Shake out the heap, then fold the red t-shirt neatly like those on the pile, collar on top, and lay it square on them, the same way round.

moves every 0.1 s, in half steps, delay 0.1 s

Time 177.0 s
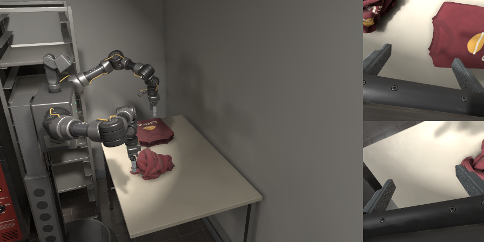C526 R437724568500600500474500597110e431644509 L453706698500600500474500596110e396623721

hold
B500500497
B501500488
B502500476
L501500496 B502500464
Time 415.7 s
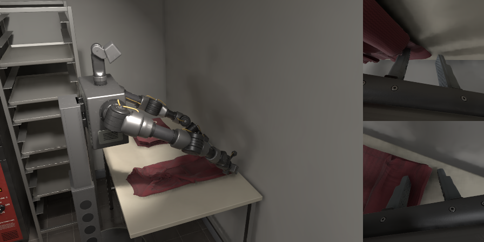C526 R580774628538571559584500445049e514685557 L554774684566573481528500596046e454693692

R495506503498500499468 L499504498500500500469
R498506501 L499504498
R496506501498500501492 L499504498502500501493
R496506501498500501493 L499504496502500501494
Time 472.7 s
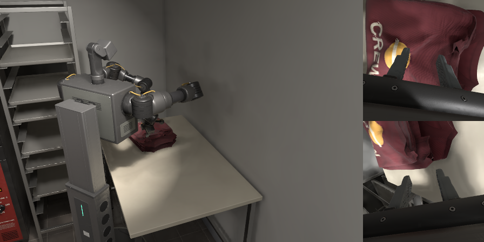C526 R441735682477580555542559431045e516649649 L452734736518594528543518412049e385643726

R488520538483494488500e443468541 L530516484469508491500
R488520538483492488497 L528516483469508491500
R488520538483492488500 L527516485471506491500
R488520538483494488500 L527516485471506493496
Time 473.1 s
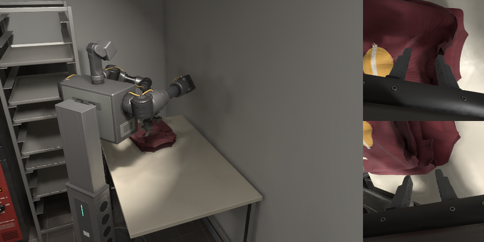C526 R439739690482589542550545426042e504643658 L458738733525597505539495408045e384648726

R488520540483494488500 L528516483469506493500
R489518536485494489500 L526516485471506491500
R492514527488494490500 L520510489479506494500
R495508517494496494497 L512506493487504496500
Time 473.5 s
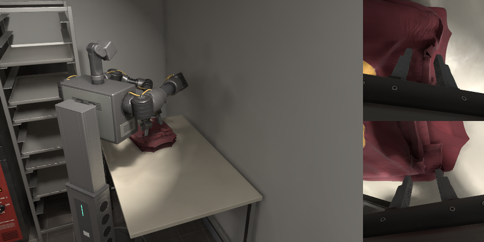C526 R436744699488595529557531424042e493642664 L463742730530594482534472410041e387654724

hold
R500500500498500499500 L503500497498500499500
hold
hold
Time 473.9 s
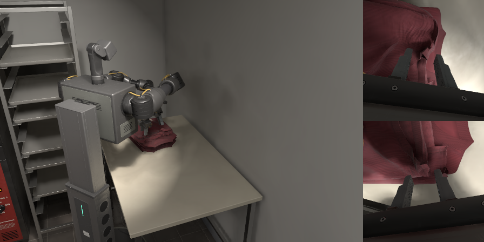C526 R436745701490596526559527424039e490642666 L465742729531592476532466412041e389656723

hold
hold
R499508502 L499508498
R501516504 L501516496
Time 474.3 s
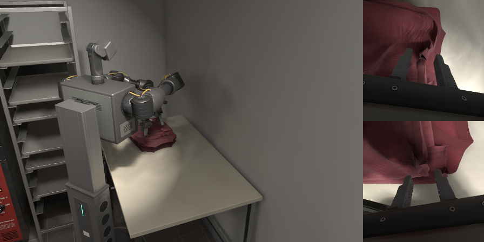C526 R435745701490596525559526424039e490642666 L465743729531592476532466412041e389656723

R500526506 L502524494
R500530506 L502528492
R502532507 L502532492
R502530507 L502530492
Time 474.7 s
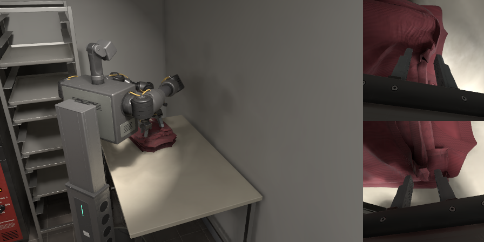C526 R436750702490596525559526424039e489646666 L466747727531592476532466412041e390659722

R500524506 L502522494
R499514504 L501512496
R500506500 L499506496
hold
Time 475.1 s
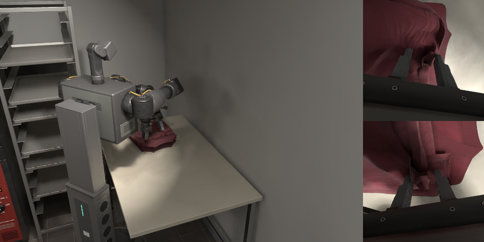C526 R436755704490596525559526424039e488651666 L466752726531592476532466412041e391663720

hold
hold
hold
R500500500500500500493 L500498500500500500492
hold
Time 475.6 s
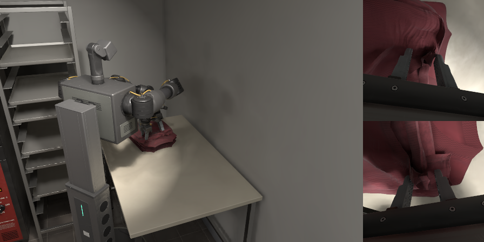C526 R436755704490596525559526424039e488651666 L466753726531592476532466412041e391663720

hold
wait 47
R498500499500500500492 L501500498500500500492
hold
R500498500500500500492
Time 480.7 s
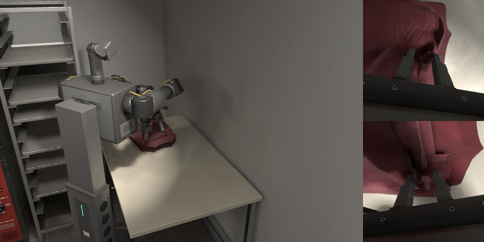C526 R436755704490596525559526424032e488651666 L466752726531592476532466412031e391663720

hold
R500500500
hold
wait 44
R500500500500500500492 L500500500500500500491
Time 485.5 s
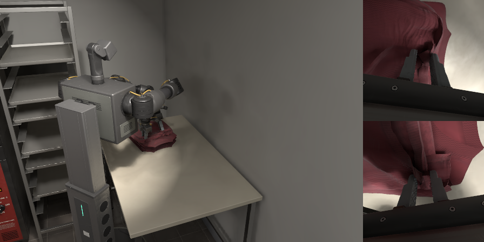C526 R436755704490596525559526424024e488651666 L466752726531592476532466412025e391663720

hold
R500500500500500500492 L501500498
R500498500500500500497
R500498500500500500492
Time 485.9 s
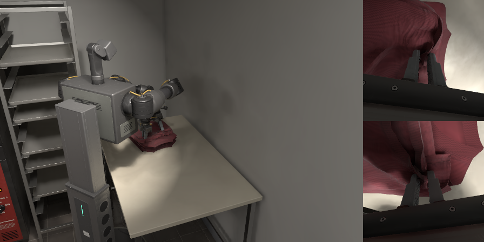C526 R436755704490596525559526424016e488651666 L466752726531592476532466412016e391663720

R500500500500500500492
Re498494501
R500500500500500500509
hold
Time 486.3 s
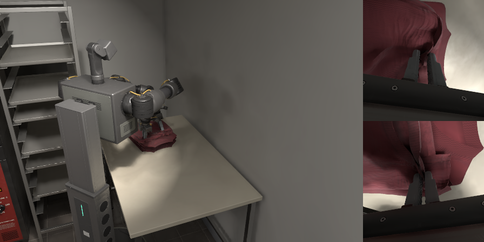C526 R436755704490596525559526424007e488650666 L466752726531592476532466412016e391663720

hold
L500498500
hold
hold
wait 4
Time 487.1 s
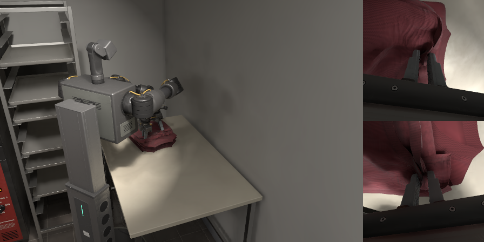C526 R436755704490596525559526424016e488650667 L466752726531592476532466412016e391662720

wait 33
R501500498500500500493 L500500500500500500494
hold
R500500500500500500493 L501500498500500500494
R498500499500500500497
L501498498500500500497
